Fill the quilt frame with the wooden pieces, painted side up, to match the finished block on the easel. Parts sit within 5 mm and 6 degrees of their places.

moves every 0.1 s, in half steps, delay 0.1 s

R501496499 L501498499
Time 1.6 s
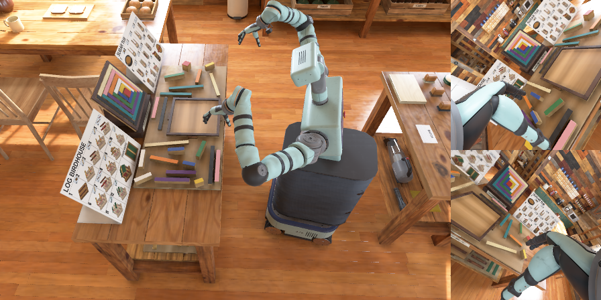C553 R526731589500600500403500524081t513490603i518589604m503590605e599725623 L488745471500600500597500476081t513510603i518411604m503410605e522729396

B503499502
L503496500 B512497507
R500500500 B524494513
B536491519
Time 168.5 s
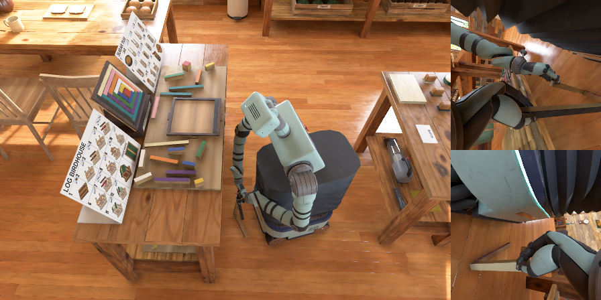C553 R517964496466588466567497426000t512532604i518536601m507552606e521858555 L515930474455588485525496403008t512471604i518452605m504450605e588864410

L500466503512496505500
L499468501509496505500
L500474500506498503500
L500480500504498501500
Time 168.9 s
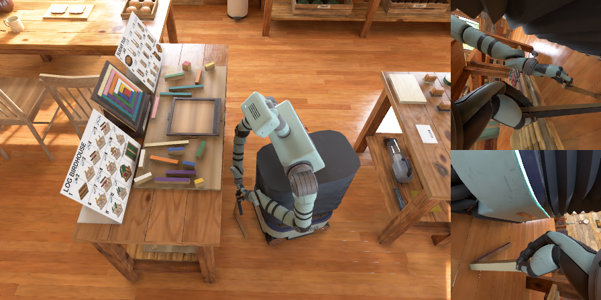C553 R517964496466588466567497426000t512532604i518536601m507552606e521858555 L515923475452587491527504404008t512471604i518452605m504450605e591864408

L500486500503498503500
L500490500503498503500
L500492500
Lt504477490m500509496
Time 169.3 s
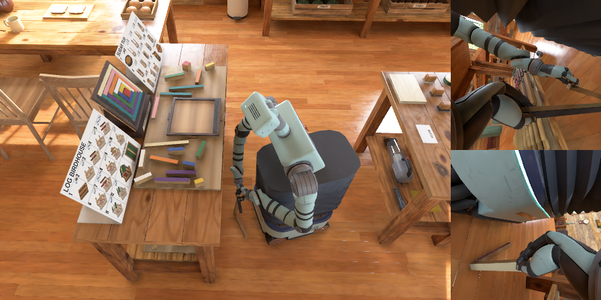C553 R517964496466588466567497426000t512532604i518536601m507552606e521858555 L515920475451587492528507404008t512471604i518452605m504450605e592863408

hold
hold
L508508485t505468483i499519490m500512494
L515522468t505466481i499521489
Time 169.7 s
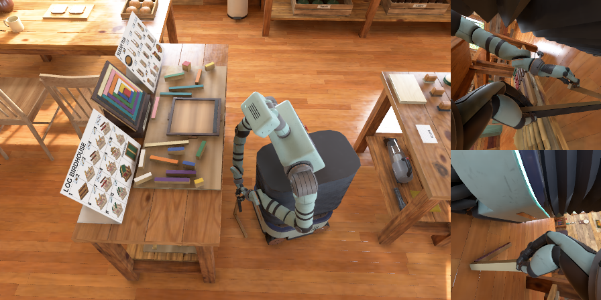C553 R517964496466588466567497426000t512532604i518536601m507552606e521858555 L514919475451587492528508404008t513471605i518451605m504450605e592863408

L523534451500498500500t505465480i499522489m501512494
L531544439
L534548433500498500500
L534548430500498500500
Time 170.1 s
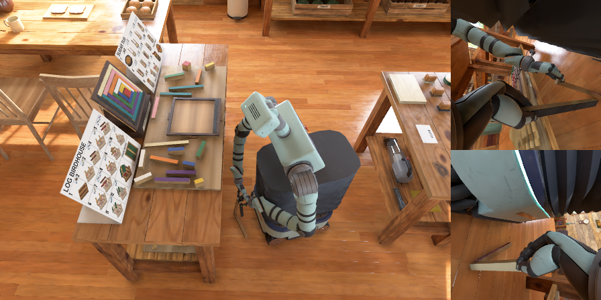C553 R517964496466588466567497426000t512532604i518536601m507552606e521858555 L519927465451587492529508405007t514470604i517451605m504451604e595861400

L534546430500498500500t503466481i499523488
Rt511522490 L532546432500498500500
L532548432500498500500
L531548436500496500500
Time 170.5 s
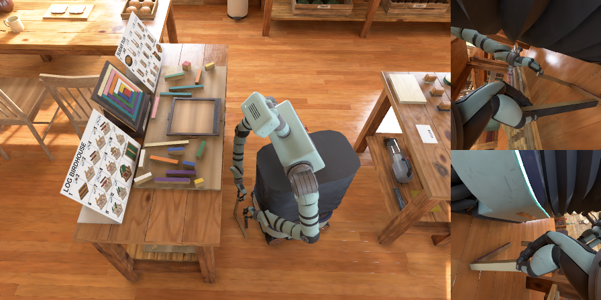C553 R517964496466588466567497426000t512532604i518536601m507552606e521858555 L526938450451587492531508405007t515470604i518451605m504451604e597857392

Rt503523489m497486494 L525548452
L515546468
Rt506522489m498485493 L508546483
Rt507520490m501486493 L504544496
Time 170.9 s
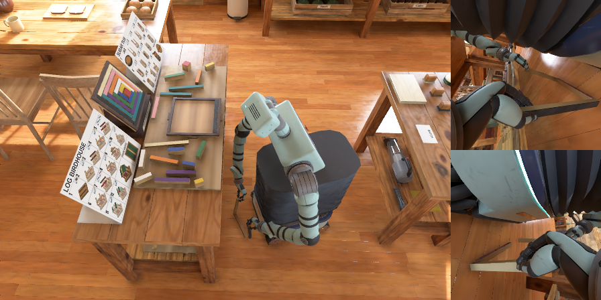C553 R516964496466588466567497426000t511534604i518536601m503552606e521858555 L531949438451587491532508406007t515470604i518451605m504451604e595857390

Rt506519491m503486494 L503536500
Rt504520491m503487494 L501524499
Rt506519491 L500510500
Rm501485493 Lt502466481
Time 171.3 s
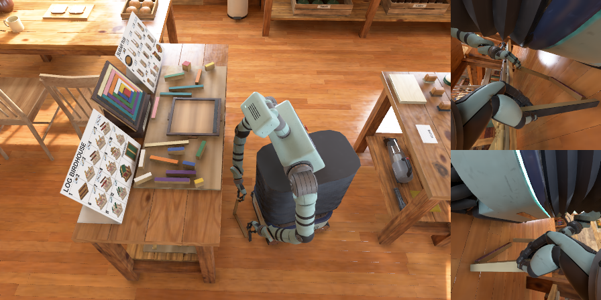C553 R516964496466588466567497426000t511535603i518537602m502552606e521858555 L532958437451587491532508406007t515470604i518451605m504451604e590860394

hold
Rm502486494
Rt504520490m503487494 L500498503
L492500515496504499500
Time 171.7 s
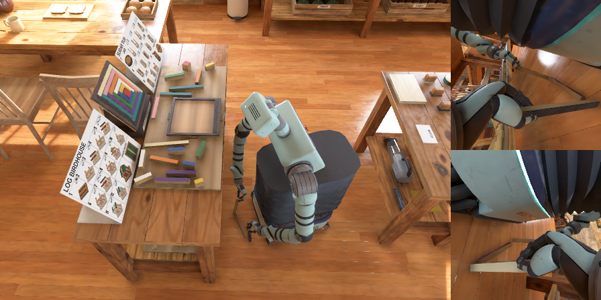C553 R516964496466588466567497426000t511535603i518537602m500552606e521858555 L532958438452587491532508406007t514470604i518451605m504451604e590860395

Rt506519491 L486500528493506499500
L485500532493506499500
L484500529496506499500
Rt505519491m503486493 L491498516501504501500
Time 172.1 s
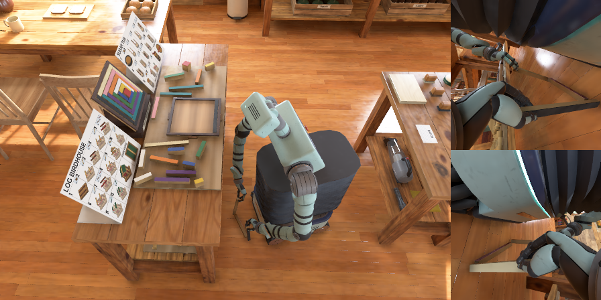C553 R516964496466588466567497426000t511535603i518537602m501552606e521858555 L529959443452587489529504404007t514470604i518451605m504451604e588861398

L499496504510502504500
L501498499514502505500
L500498497516502506500
L501498496514502505500
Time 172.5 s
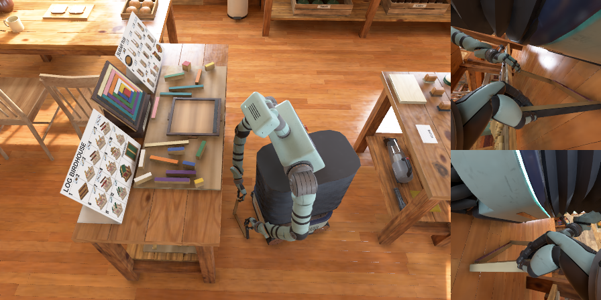C553 R516964496466588466567497426000t511535603i518537602m502552606e521858555 L528959445450586495527510404007t514470604i518451605m504450605e585862398

L500496497513502504500
hold
Rt504518492m502485493 L500496500501500501500
L500494503
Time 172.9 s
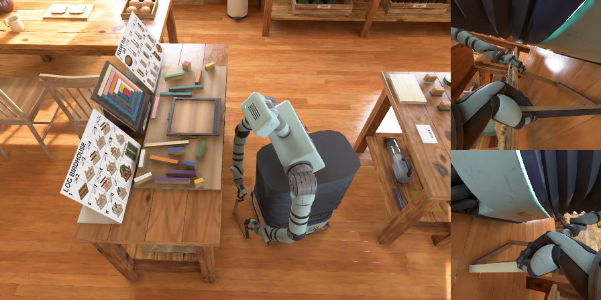C553 R516964496466588466567497426000t511535603i518537602m502552606e521858555 L528959444448585503525519405007t512470604i518451605m505449605e582862397

L499490507497500500500
L495486512494502497500
L492482517493502496500
L491476524488502495500
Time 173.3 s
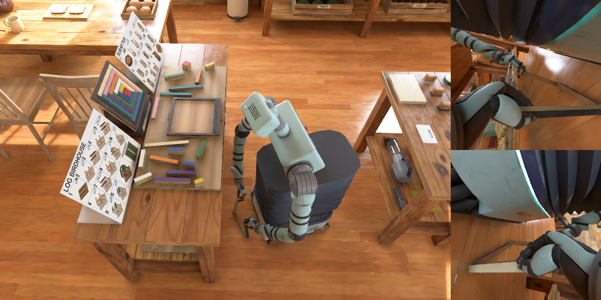C553 R516964496466588466567497426000t511535603i518537602m501552606e521858555 L527958446448585501525517405007t512470604i518451605m505449605e583861397

L489472530487502494500
L485470535486502495500
L483468539484502494500
L482468543481504491500
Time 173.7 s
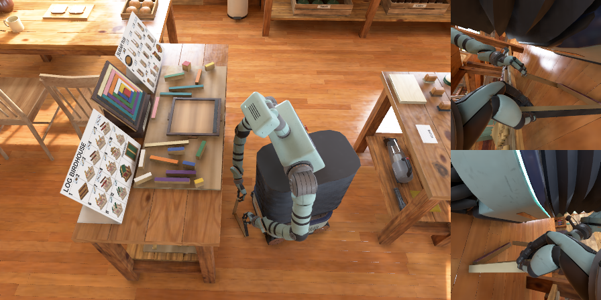C553 R516964496466588466567497426000t511535603i518537602m501552606e521858555 L524953452452587494524506403007t512470604i518452605m505449605e585861397

Rt503518492m503485492 L481470545481504491500
L481474545483504492500
L482476543483504492500i498522489m500515493e488512540
L487478532488502495500
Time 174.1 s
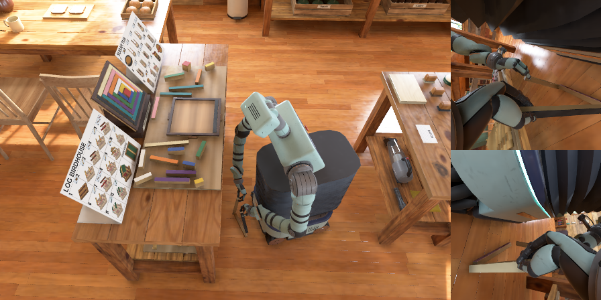C553 R516964496466588466567497426000t511535603i518536602m501552606e521858555 L521947461457589483521491403007t512470604i518452605m505449605e583863403

L494480519496500496500
L498488509499500499500
hold
Lt506467481m497516492
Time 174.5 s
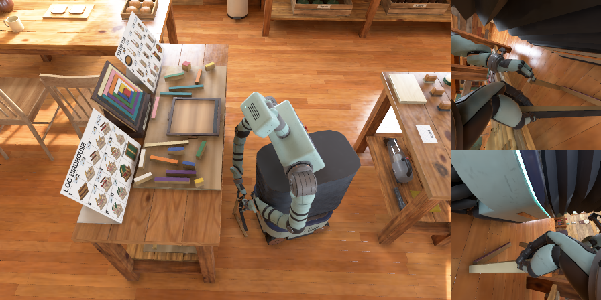C553 R516964496466588466567497426000t511535603i518536602m501552606e521858555 L519944466459589478519485403007t511470604i518452605m507449605e583864407

hold
Rt502518492m503484492 L503498497t507469484i498520490m497514493
L509500484503498503500t506474488i499516493m498511495
L518502471507494507500t505477490i499514494m499510496
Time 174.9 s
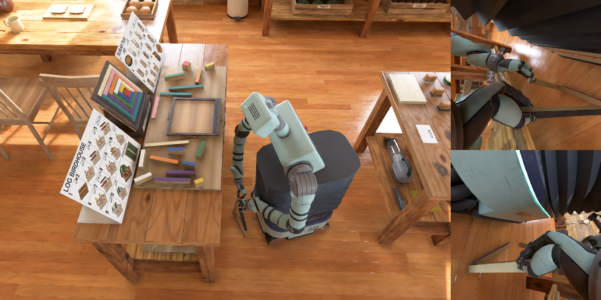C553 R516964496466588466567497426000t511535603i518536602m501552606e521858555 L519944466459589478519485403007t512470604i518452605m505450605e583864407

L530508452510490512500t503479492i498512496m500508497
L538510437513488515500t502481493i496509497m500507497
L541512432515488516500t502482493
L541512432515488516500t501484494i498510496m501506497
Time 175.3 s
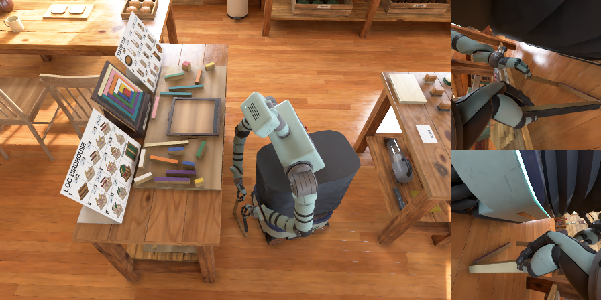C553 R517964496466588466567497426000t511534603i518536601m503552606e521858555 L524946456454587482527494404008t514471605i519451606m503450605e592862401

L541514432513488515500m501505498
L538514435513488515500t500486495
L532520448510490512500
L522528464507494507500
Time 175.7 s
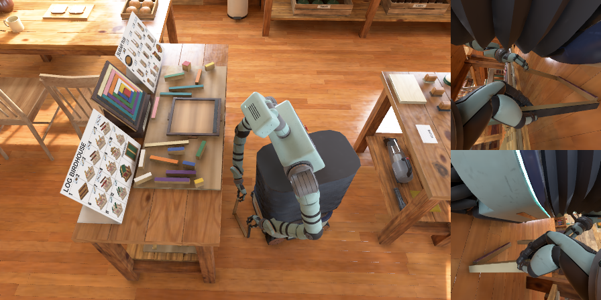C553 R516964496466588466567497426000t510534603i518536601m503552606e521858555 L533949441446583487535509407008t514471605i518450606m503450605e602858397

L514534475503496503500t500486495i500510496
L508536483
L505530488
L505520494
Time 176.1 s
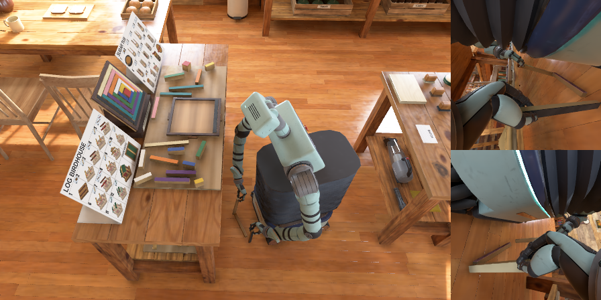C553 R516964496466588466567497426000t510534603i518536601m503552606e521858555 L536957434444582488538513408008t514471605i518451605m503450605e600860400

L503508497t499486495i499508497
L500500500
hold
hold
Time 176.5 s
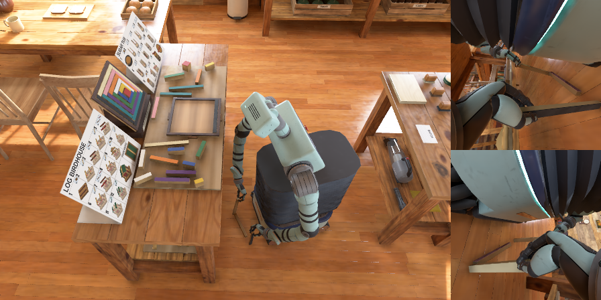C553 R516964496466588466567497426000t510534603i518536601m503552606e521858555 L536960433444582488538513408008t514471605i519451605m503450605e598861401

L505500513492510500500t499488496m501505498
L508502521483516501500t499489497i499507498m501504498
L506504514489512501500t499491497i499506498
L504506504i499505498
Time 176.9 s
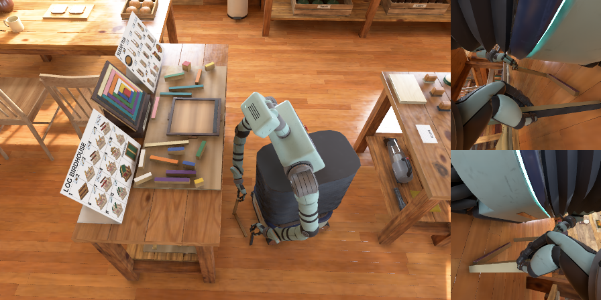C553 R516964496466588466567497426000t510534603i518536601m503552606e521858555 L537960436443581487532507406009t513472605i519451605m503450605e598861402

L504506501497500497500t500492498m500503499
L504506504497500494500t502492498i500504499
L503504503501502490500
L499504499505502486500t502492498
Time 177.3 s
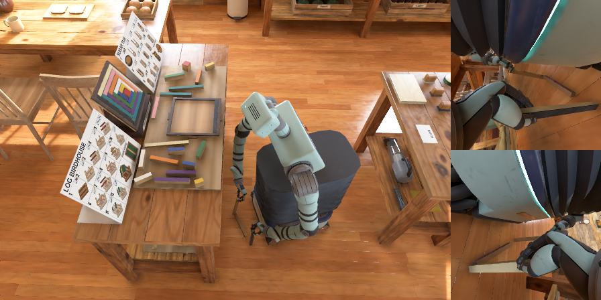C553 R517964496466588466567497426000t510534603i518536601m503552606e521858555 L538962437444582486530504405009t511472605i518451605m504450605e598861403

L496502499506500484500t502493498
L499502499505500483500
L499504499505502483500
L497504500506502481500
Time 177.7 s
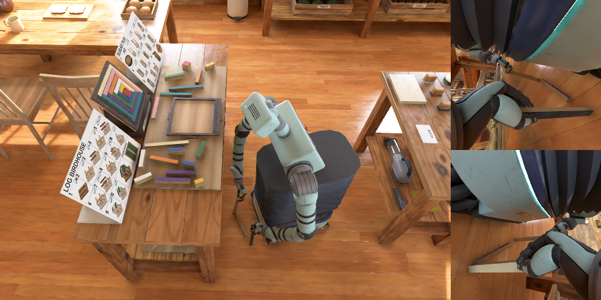C553 R516964496466588466567497426000t510534603i518536601m503552606e521858555 L538963437454588489530504405009t512472605i518451606m503450605e593861398

L497504500505502483500
L497502497505502486500
L497502497506500487500
L499502499505500488500
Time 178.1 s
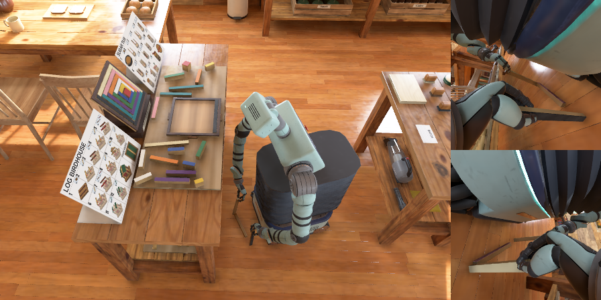C553 R516964496466588466567497426000t510534603i518536601m503552606e521858555 L538965437465593493530503405009t512472605i519451606m503450605e584860393

hold
hold
hold
L498500496501500496500
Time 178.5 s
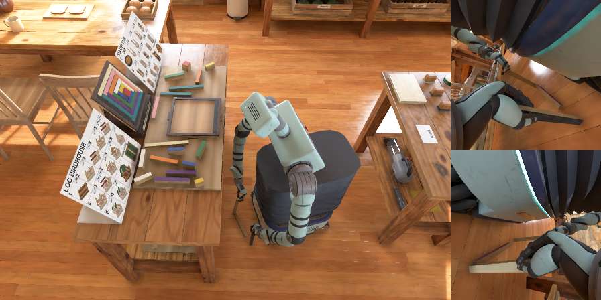C553 R516964496466588466567497426000t510534603i518536601m503552606e521858555 L538965437470595495530504405009t512472605i518451606m503450605e580859392

L497504492502500491500
L498506493
L498508496501502496500
L500508500501502496500
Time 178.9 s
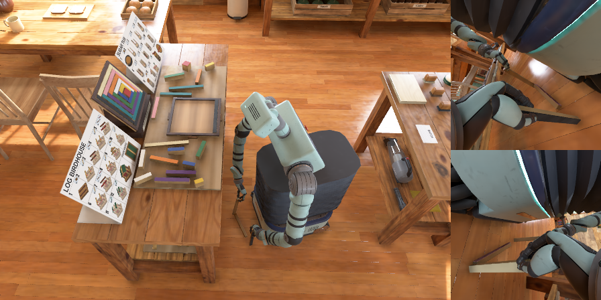C553 R516964496466588466567497426000t510534603i518536601m503552606e521858555 L537966435474596496530504405009t512472605i518451606m504450605e577859391

L500508500501500496500
L500510500501500496500t501496499i499502499m500502499
L499508499i499499500m500503499
L500508500t500498500i499499500
